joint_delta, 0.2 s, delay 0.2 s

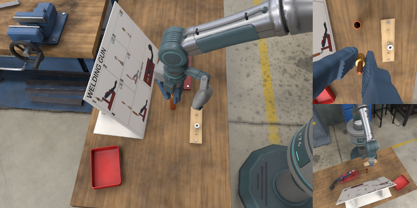R joints 1 35 86 0 59 -73, 637 -7 165, -1 0 -100, -95 30 1, 14. Torso joints 138. Base. Camera 568 440 928, 14 -47 -87, -98 -19 -6

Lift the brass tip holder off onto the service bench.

R472562536501401632497
